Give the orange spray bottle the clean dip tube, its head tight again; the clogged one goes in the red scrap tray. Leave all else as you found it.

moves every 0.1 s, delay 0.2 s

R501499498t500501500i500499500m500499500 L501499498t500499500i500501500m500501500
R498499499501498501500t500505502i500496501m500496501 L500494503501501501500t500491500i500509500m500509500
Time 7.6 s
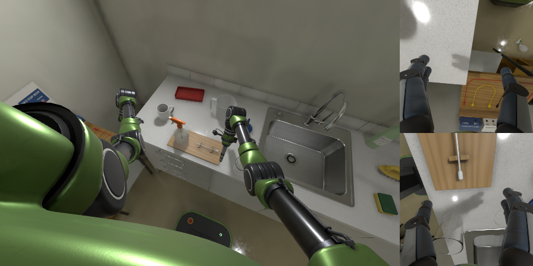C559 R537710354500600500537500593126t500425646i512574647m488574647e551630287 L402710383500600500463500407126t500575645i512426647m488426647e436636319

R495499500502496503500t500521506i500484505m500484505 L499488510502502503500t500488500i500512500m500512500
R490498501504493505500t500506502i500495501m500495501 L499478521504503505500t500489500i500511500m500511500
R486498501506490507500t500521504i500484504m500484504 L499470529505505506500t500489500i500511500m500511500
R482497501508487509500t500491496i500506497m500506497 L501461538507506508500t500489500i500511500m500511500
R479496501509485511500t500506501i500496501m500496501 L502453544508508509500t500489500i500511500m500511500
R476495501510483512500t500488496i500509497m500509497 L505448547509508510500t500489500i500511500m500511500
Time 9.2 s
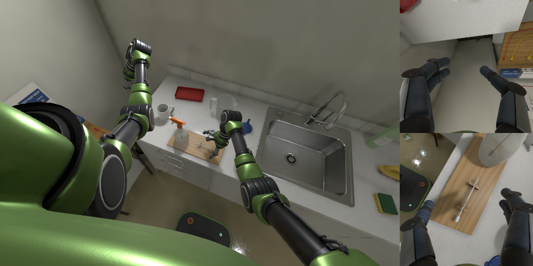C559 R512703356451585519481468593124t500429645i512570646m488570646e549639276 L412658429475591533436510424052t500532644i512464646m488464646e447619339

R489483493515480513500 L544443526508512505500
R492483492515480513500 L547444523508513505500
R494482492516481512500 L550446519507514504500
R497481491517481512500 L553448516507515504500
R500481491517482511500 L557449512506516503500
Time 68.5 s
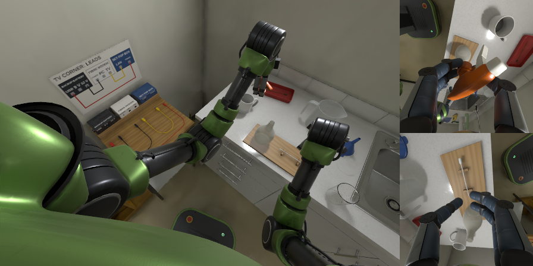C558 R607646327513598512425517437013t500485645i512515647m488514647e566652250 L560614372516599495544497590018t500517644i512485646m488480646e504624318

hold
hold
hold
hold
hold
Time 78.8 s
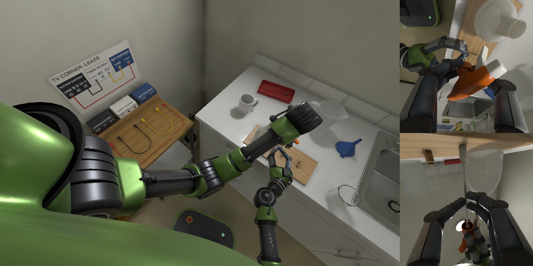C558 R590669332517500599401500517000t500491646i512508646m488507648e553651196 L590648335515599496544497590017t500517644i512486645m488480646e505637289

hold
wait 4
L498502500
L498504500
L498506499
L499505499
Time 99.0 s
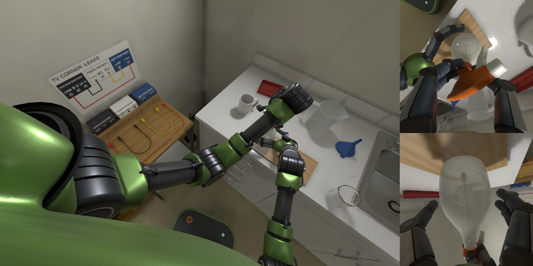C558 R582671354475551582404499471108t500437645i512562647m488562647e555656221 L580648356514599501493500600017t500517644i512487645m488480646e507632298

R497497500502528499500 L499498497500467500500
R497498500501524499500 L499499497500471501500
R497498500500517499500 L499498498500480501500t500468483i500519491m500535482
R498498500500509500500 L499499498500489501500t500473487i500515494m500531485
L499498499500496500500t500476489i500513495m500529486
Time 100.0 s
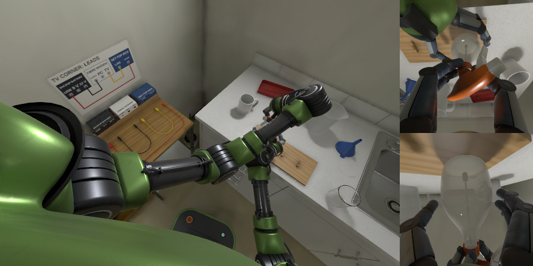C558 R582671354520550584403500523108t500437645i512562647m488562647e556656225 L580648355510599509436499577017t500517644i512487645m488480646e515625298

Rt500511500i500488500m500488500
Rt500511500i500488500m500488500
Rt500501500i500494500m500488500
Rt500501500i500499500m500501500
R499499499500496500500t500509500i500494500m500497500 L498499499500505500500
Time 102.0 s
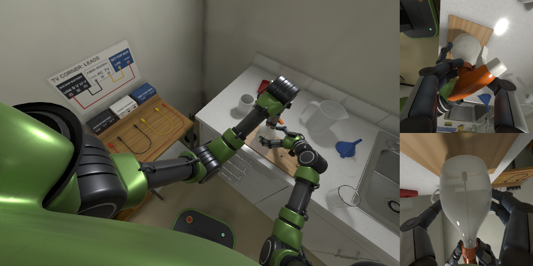C558 R583671354438551560430500428080t500451645i512550646m488546647e561655233 L581649357511599492555501584017t500517644i512487645m488480646e503633301

R499498499500495500500
hold
hold
R498499499 L498499500
Rt500511500i500491500m500493500
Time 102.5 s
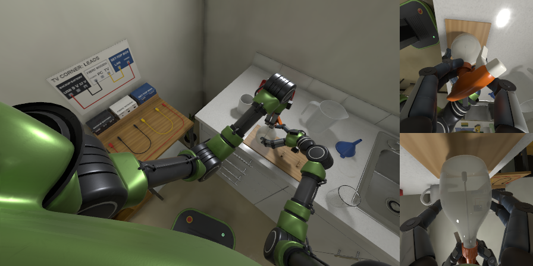C558 R583671354431551551441500420080t500451645i512550646m488546647e565654239 L581648357510599490567501574016t500516644i512487645m488479646e502633302

Rt500501500i500499500m500499500
Rt500499500i500501500m500501500
Rt500498500i500503500m500503500 Lt500470484i500518491m500534482
Rt500497500i500504500m500504500 Lt500475488i500514494m500530485
Rt500494500i500507500m500508500 Lt500477489i500512495m500529486
Rt500487500i500511500m500513500
Rt500490500i500508500
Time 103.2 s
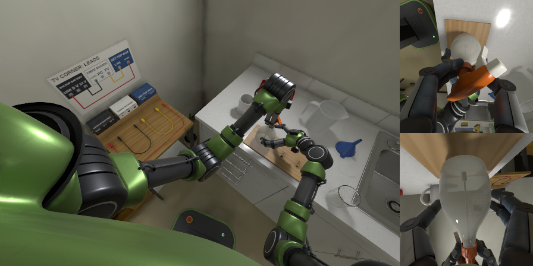C558 R583671354431551551441500420086t500447645i512552646m488549647e565654239 L581649357510599490567501574017t500517644i512487645m488479646e502633302

Rt500494500
hold
R498499499500503500500 L498499499500496500500
R498499499500509500500 L498499499500489500500
R497499498500516500500 L497499498500481500500
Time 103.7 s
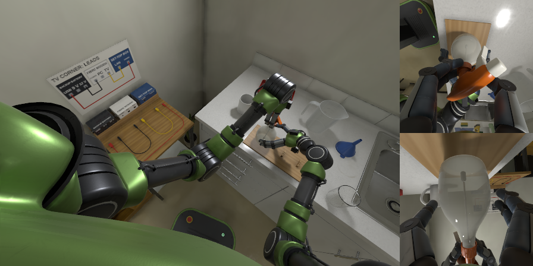C558 R583671354431551551441501420108t500436645i512561646m488561647e565654239 L581649357511599490567501574017t500517644i512487645m488479646e502633302

R496499497500522500500 L497499497500474500500
R495500496500526500500 L496499497500468500500
R495500497500530500500 L497499497500464500500
R495499497501532500500 L497499497500461500500t500473486i500516493m500532484
R495498498501532500500 L498499497501460500500t500469483i500519491m500535482
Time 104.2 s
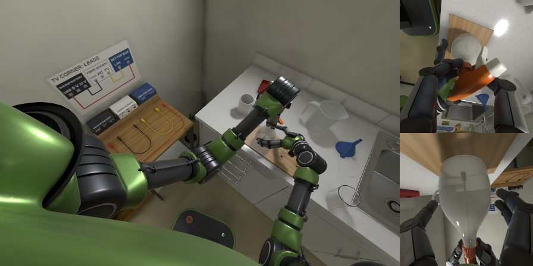C558 R583671354445551566423500436108t500436645i512562646m488561647e560655230 L580649357513599493543501590017t500517644i512487645m488479646e503633300

R495498498501532500500 L498499497501460500500t500466480i500522489m500537479
R496498499501533500500 L498499496500460501500
R496499499501534499500 L499498497500461500500
R497497500501532499500 L499499496500462500500
R497497500501530499500 L499499497500465500500
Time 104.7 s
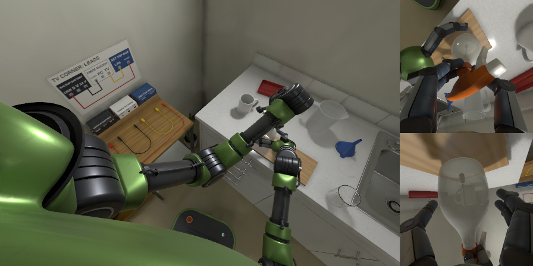C558 R582672354480551583403499477108t500436645i512562646m488561647e555655220 L580649356515599501486501599017t500517644i512487645m488479646e508632298

R497497500501525500500 L499499497500470501500
R497498500501520500500 L499499498500477501500t500467481i500521490m500537480
R498498500500512500500 L499498498500486501500t500472485i500517492m500533483
Lt500477490i500512495m500529486
hold
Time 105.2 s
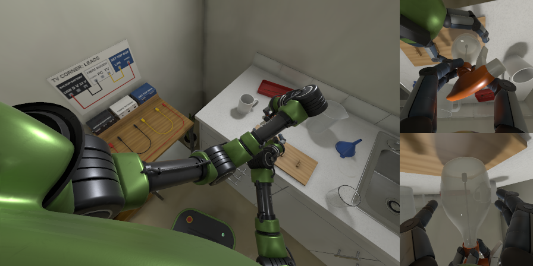C558 R581671354516550585402500519108t500436645i512562646m488561647e556656224 L580649355512599508441501580016t500517644i512487645m488479646e514627298

Lt500473487i500515493m500531484
Lt500469483i500518492m500534482
Rt500507501i500493501m500494500 Lt500465480i500521490m500537480
R499500501501500499500t500514501i500487501m500488500
R498500502i500488500
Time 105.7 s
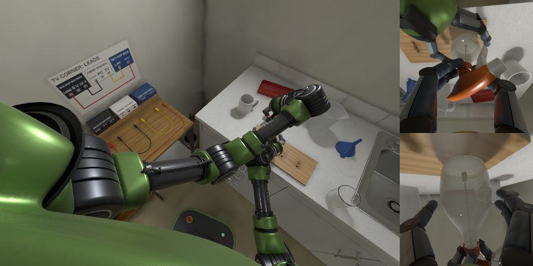C558 R582671354520551584403500523108t500436645i512562646m488561647e556656226 L580648355511599509436500577017t500517644i512487645m488480645e514626298

R498500501t500511500i500489500m500488500
Rt500511500i500489500m500488500
Rt500498500i500502500m500488500
R499499499500498500500t500504500i500496500m500498500 L499499499500502500500
R500500499500493500500t500512500i500491500m500494500 L499500500500509500500
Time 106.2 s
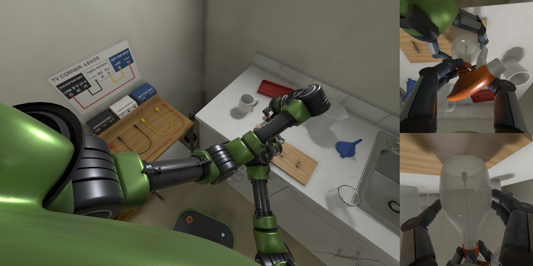C558 R581671354520550584403500523083t500449646i512551647m488548647e556656226 L580648355511599509436500577017t500517644i512487645m488480645e514626298

R501500499500486500500t500522499i500485500m500490500 L498500501500517500500
R502500498500479500500m500488500 L498499501500525499500
R502499498500474500500t500520498i500484499m500486499 L498499501500531499500
R502499498500471500500 L499499502500536499500
R502499499500468500500 L499499502500539500500
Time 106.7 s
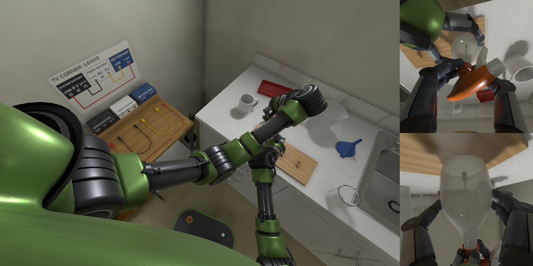C558 R582671354509550586400500510081t500450646i512550647m488547647e556656222 L580649355512599506450501586017t500517644i512487645m488480645e512628298

R503498499500468500500 L500499503501540500500
R504498500500468499500 L500499503501540500500
R504498501500468499500 L500499502500540499500
R503498501501467499500 L500499502500539499500
R503497501501468500500 L500499502500538499500
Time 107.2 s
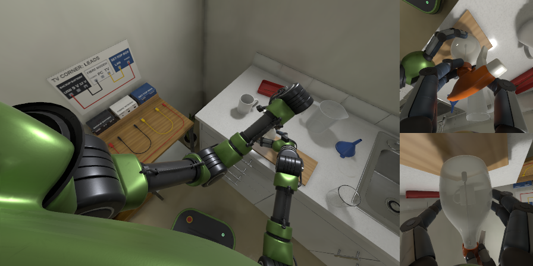C558 R582671354470551580406499465081t500450645i512550646m488547647e556656222 L580649356513599499504501600016t500517644i512487645m488480645e506632298

R502498501501469500500 L500499502501535500500
R501497501501473500500 L500499501501531500500
R501497501501478499500 L500499501500525500500
R500498500500486499500 L499499500500517499500
R499498499
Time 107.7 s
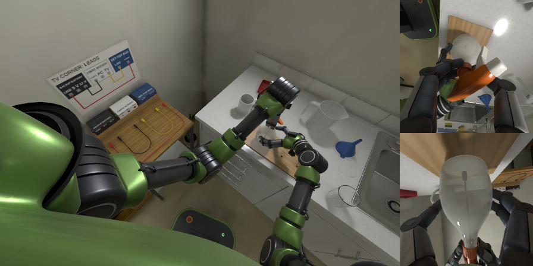C558 R583671354437551559431499428081t500450645i512550646m488547647e562655235 L581649357511599492555500583016t500517644i512487645m488480645e503633301

R498498498500498500500
L498499499500500500500
hold
Rt500515500i500488500m500489500 L499500500
Rt500505500i500496500m500496500
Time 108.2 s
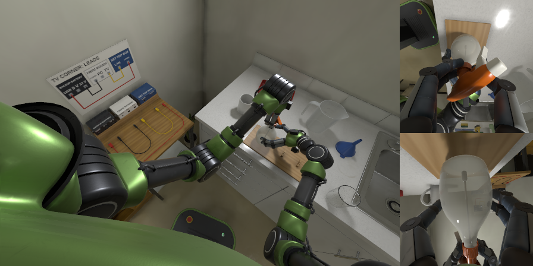C558 R583671354431551551440499420081t500450645i512550646m488547647e566654239 L581649357510599491567500574016t500517644i512487645m488479645e502633302

Rt500499500i500501500m500501500
Rt500498500i500502500m500502500
Rt500497500i500504500m500504500
Rt500496500i500504500m500505500
Rt500488500i500511500m500513500
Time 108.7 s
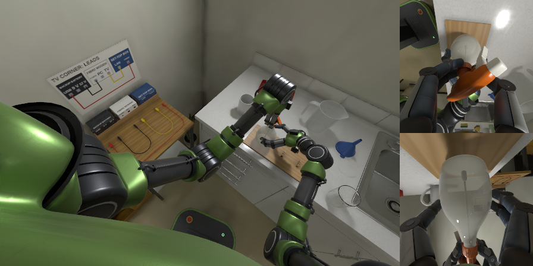C558 R583671354431551551440499420085t500448645i512551646m488548647e565654239 L581649357510599491567500574016t500517644i512487645m488480645e502633302

Rt500490500i500509500
hold
Rt500498500i500502500
R499499500500501500500 L498499499500499500500
R498499499500505500500 L498499499500493500500
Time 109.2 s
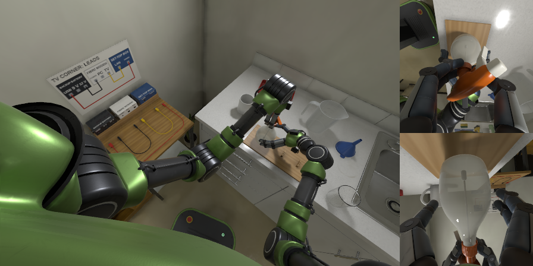C558 R583671354431551551440500420108t500437645i512562646m488561647e565654239 L581649357510599491567500574016t500517644i512487645m488480645e502633302

R498500498500511500500 L498499498500486500500
R497500497500518500500 L498499498500478500500
R496499497500523500500 L497499497500472500500
R495499497501526500500 L497498497501467500500
R495499497501529500500 L497498497501464501500
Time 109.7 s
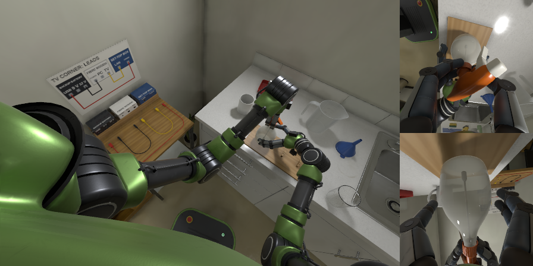C558 R583671354439551560429499429108t500437645i512562647m488561647e563655235 L580649357511599492553501585016t500517644i512487645m488480645e502633301

R495499497501531500500 L497499497501462501500
R495498498501532500500 L498499497500461501500
R495498499501531499500 L498499497500461500500
R496498499501531499500 L499498497500462500500
R497498499501529499500 L498499497500464501500
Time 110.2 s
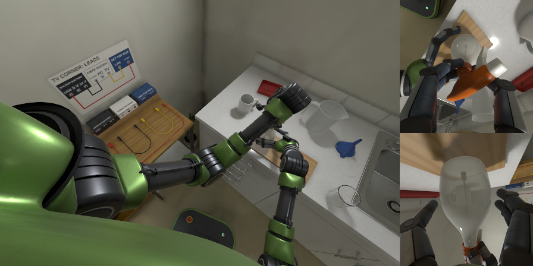C558 R582671354470551581406499466108t500437645i512562647m488562647e556656222 L580649356513599499501501600016t500517644i512487645m488480645e506633298

R497497500502528499500 L499499497500467501500
R497498500501524499500 L499498497500472501500
R497498500501520500500 L499499498500477501500
R498498500501513500500 L499498498500485501500
hold
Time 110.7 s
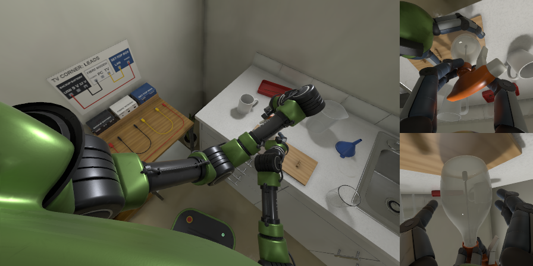C558 R582671354505550586400500505108t500437645i512562647m488562647e556656221 L580649355511599506453500588016t500517644i512487645m488480645e512628298

hold
hold
hold
R498499500499500500500t500509500i500491500m500492500
Rt500513500i500488500m500489500
Rt500513500i500488500m500489500
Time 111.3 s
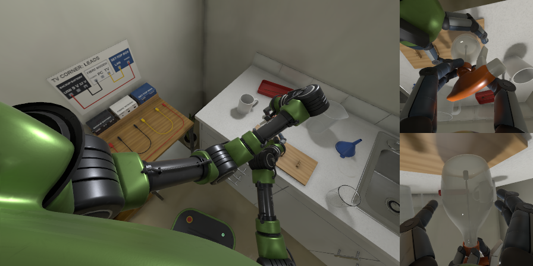C558 R582671354512549586401500514108t500437645i512562647m488561647e556656223 L580649355510599507444500583016t500517644i512487645m488480645e514626298

R498499500t500513500i500488500m500489500
Rt500513500i500494500m500488500
R499499499500498500500t500500501i500501500m500488500 L498499499500501499500
R500500499500491500500t500505500i500496500m500499500 L498500500500508499500
R501501499500483500500t500512500i500490501m500494500 L498500501500517499500
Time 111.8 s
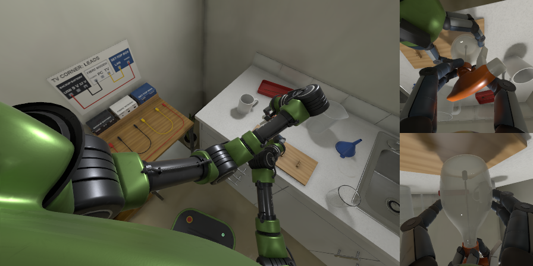C558 R581671354512550586401500514082t500451645i512551646m488548647e556656223 L580649355510599506444500583016t500517644i512487645m488480645e514626298

R502501499500474500500t500521498i500485500m500490499 L498500501500527500500
R503501498500468500500t500521498i500484500m500487499 L499500501501533500500
R504501498500466500500i500483499m500486499 L499500501501534500500
R504500499501467499500 L500499502501533499500
R504500501501467499500 L499499503500533499500
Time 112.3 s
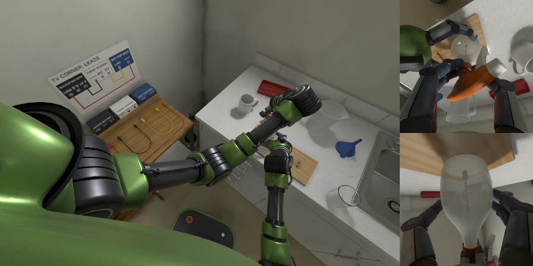C558 R582672354484551584402499482080t500452645i512551647m488548646e556655220 L580649356511599503473500596016t500517644i512487645m488480645e510629298

R504500501501467499500i500483500 L499500503500534499500
R503500501501466500500 L499500502500534499500
R503499501502468500500 L500499502501531499500
R501499501502471500500 L500499501501527499500
R500499500501480500500 L499499501501518499500
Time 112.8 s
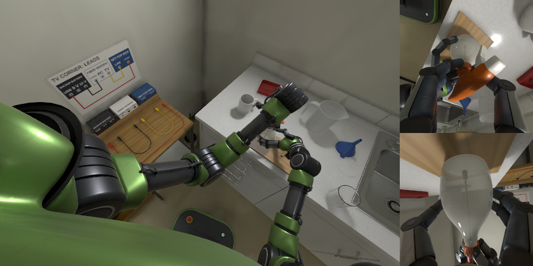C558 R583672354446550568421499438080t500452645i512551646m488548647e558655228 L580650356512599497523500597016t500517644i512487645m488480645e505633298

L498499500500510499500
hold
hold
hold
R499499499500495499500 L499499499500505499500
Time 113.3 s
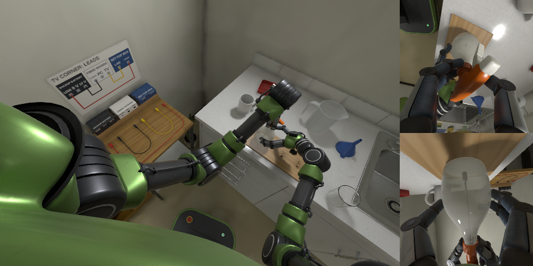C558 R583672354434549556435500424080t500452645i512549647m488548647e564654236 L580650357512599495541500591016t500516644i512487645m488479646e503634299

R500499499499493498500 L500500500499509499500
R502498499499491498500 L500499501499511498500
R501498499499491498500 L500499501498511498500
Ri500489499m500485499 L499499500499508498500t500467480i500520491m500539478
hold
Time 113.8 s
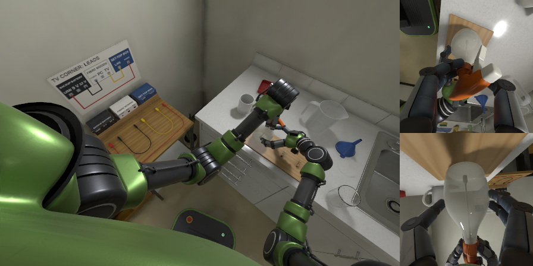C558 R584672354431551552440499420075t500454645i512545647m488547646e565654238 L580650357513599493548500588016t500516644i512488645m488479646e502634300

R498498499t500521498i500489499m500482499
hold
hold
R500498498498499497500 L499500500497500496500
R502497497495499493500 L498500501495500493500
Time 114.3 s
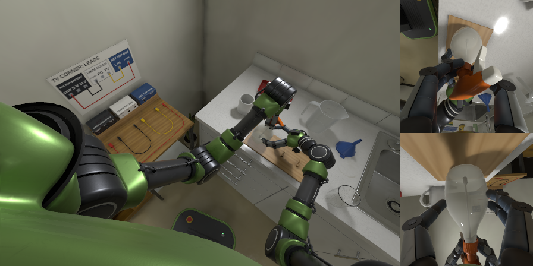C558 R585672354430552549443500418072t500455645i512543647m488545647e567654240 L580650357513599492552500585016t500516644i512488645m488479646e502634300

R504495495493499491500 L497500501493500490500
R504495495493500490500 L496499501493500490500
R502498496 L497501500495500492500
R500502497 L498503499
R499504498 L499504499
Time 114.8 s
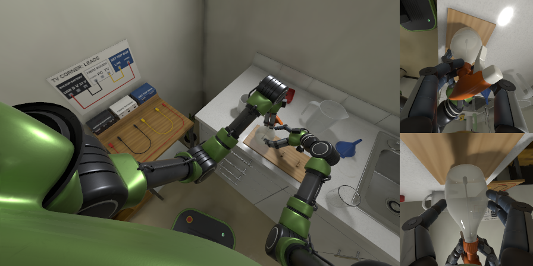C558 R587671352435562544443499418072t500456645i512543647m488545647e567653241 L580650357523596485552501586016t500516644i512488645m488479646e499635301

R499504499500499499500 L500504499
R498503499
hold
hold
Li500519492
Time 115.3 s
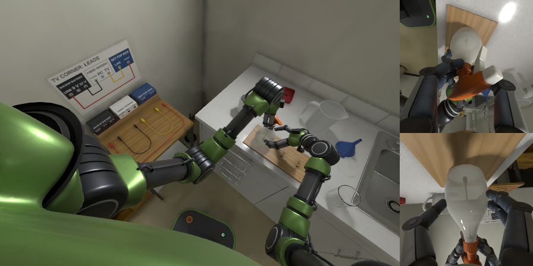C558 R587672352436564544443499418072t500456645i512543647m488545647e567653242 L580651357525595484552501586016t500516644i512488645m488479646e497637302

R498501500
Rt500515498i500492499m500487499 Lt500474487i500514495m500531485
Rt500505500i500497500m500496500 Lt500491496i500505498m500511496
Rt500499500i500501500m500501500 Lt500501500i500499500m500499500
Rt500498500i500502500m500502500 Lt500502500i500498500m500498500
Rt500497500i500504500m500503500 L498501500500500500500t500503500i500497500m500497500
Rt500496500i500505500m500504500 Lt500503500i500496501m500497500
Rt500487500i500512500m500512500 Lt500514501i500482502m500488500
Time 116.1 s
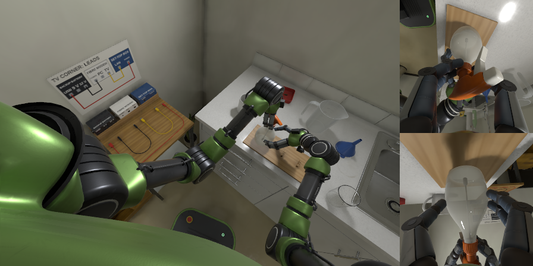C558 R587673352436564543443499418075t500454645i512544647m488547647e567653241 L580651358525595484552501586020t500518644i512486645m488476647e497636302

Rt500480500i500519500m500519500 Lt500522501i500473501m500480499
Ri500517500m500515500 Lt500523501i500473501m500480500
Rt500490500 Lt500516501m500488500
L499499499
Li500497500
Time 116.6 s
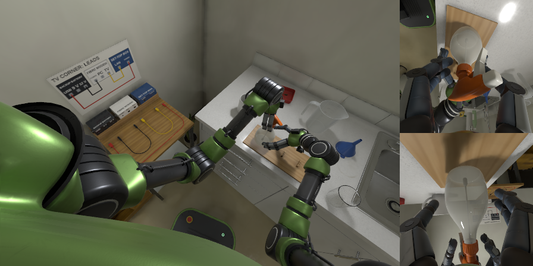C558 R587673352436564543443499418110t500436645i512562647m488564647e567653241 L580652358525595484552501586059t500538645i512464646m488459646e497637301

Lt500502500
hold
R500498498
R502495496500501500500 L499497499
R505492492500503500500 L499496499
R509486487500504500500 L499491499
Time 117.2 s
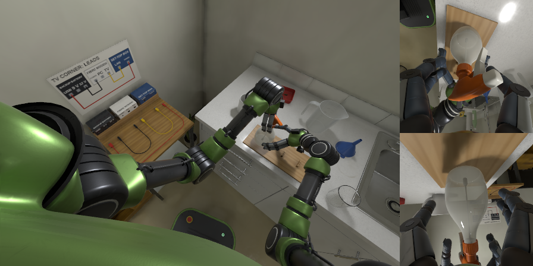C558 R587672352436564543443499418116t500432645i512566647m488566647e567653241 L580652357525595484552501586074t500546646i512455647m488455647e497637301

R513481482500506500500 L498487499
R518475477500507500500 L498478499
R520473475500508500500 L498471500
R520472475500508500500 L498464500
R519474476500507500500 L497460501
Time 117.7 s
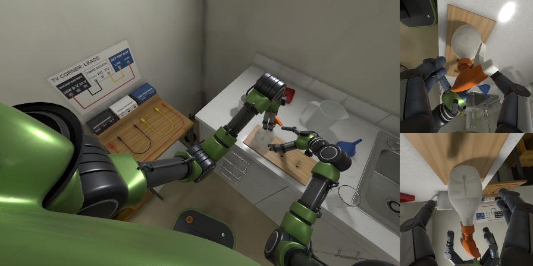C558 R593665345440564548437499423116t500432645i512566647m488566647e566654238 L580646357525595484552501586074t500546646i512455647m488455647e498636302

R516478479500506500500 L494459502
R512483484500505500500 L492462504
R507489490 L491469504
L491475504
L493485502
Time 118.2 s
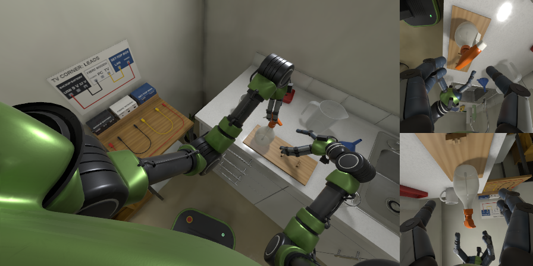C558 R601656337445564554429499429116t500432645i512566647m488566647e566654235 L578630359525595484552501586074t500546646i512455647m488455647e503630307

hold
L498497500
hold
hold
hold
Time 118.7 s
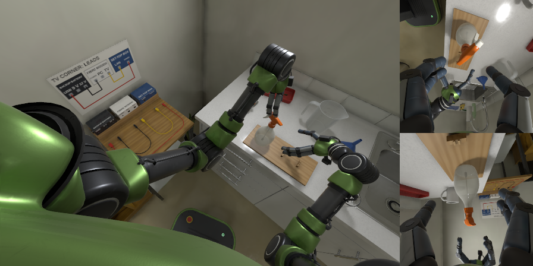C558 R601655336445564554429499429116t500432645i512566647m488566647e566654235 L577625359525595484552501586074t500546646i512455647m488455647e504628309

hold
hold
hold
hold
hold
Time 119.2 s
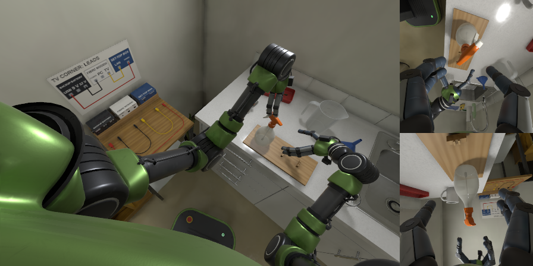C558 R601655336445564554429499429116t500432645i512566647m488566647e566654235 L577625360525595484552501586074t500546646i512455647m488455647e504628309

hold
hold
hold
hold
hold
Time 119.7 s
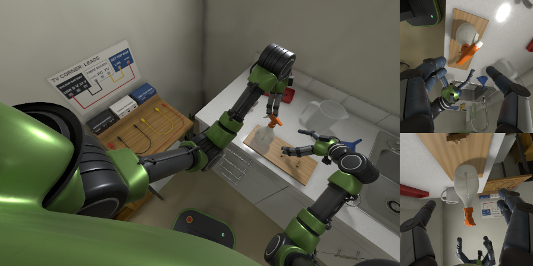C558 R601655336445564554429499429116t500432645i512566647m488566647e566654235 L577625360525595484552501586074t500546646i512455647m488455647e504628309

done
